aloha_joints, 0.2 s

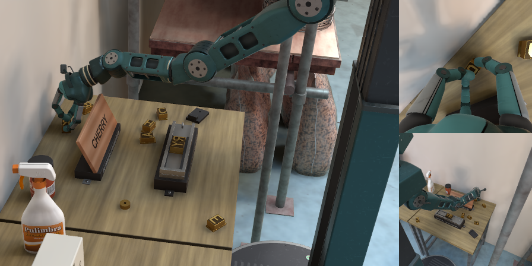R joints 14 42 41 51 -33 121, 726 -84 778, 38 10 -92, -89 -22 -40, 29, tips 0 11 135, 25 14 154, -25 14 153. Torso joints 626. Camera 227 1406 1791, 5 -83 -56, -99 -11 6
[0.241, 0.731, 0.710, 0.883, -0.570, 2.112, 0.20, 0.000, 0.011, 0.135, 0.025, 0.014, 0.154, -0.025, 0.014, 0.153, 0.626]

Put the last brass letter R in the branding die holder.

[0.241, 0.731, 0.710, 0.884, -0.570, 2.112, 0.08, 0.000, 0.011, 0.136, 0.013, 0.007, 0.149, -0.014, 0.008, 0.149, 0.626]
